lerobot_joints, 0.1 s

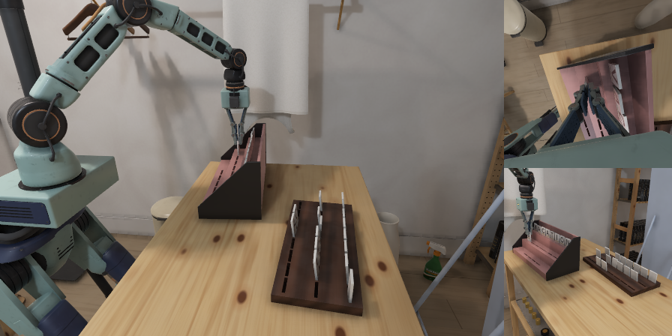R joints -50 41 -2 78 3 59 -47, 416 451 133, 0 4 -100, 100 8 1, 4. Torso joints 334. Base. Camera 647 -647 482, -15 91 -38, 99 15 -3
{"j1.pos": -50.0, "j2.pos": 41.3, "j3.pos": -1.8, "j4.pos": 78.4, "j5.pos": 2.9, "j6.pos": 58.5, "j7.pos": -47.4, "grip.pos": 3, "t1.pos": 334.2, "forward.pos": 0.0, "left.pos": 0.0, "turn_left.pos": 0.0}

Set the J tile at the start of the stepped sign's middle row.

{"j1.pos": -50.0, "j2.pos": 42.0, "j3.pos": -1.7, "j4.pos": 78.6, "j5.pos": 2.9, "j6.pos": 57.6, "j7.pos": -47.4, "grip.pos": 0, "t1.pos": 334.2, "forward.pos": 0.0, "left.pos": 0.0, "turn_left.pos": 0.0}
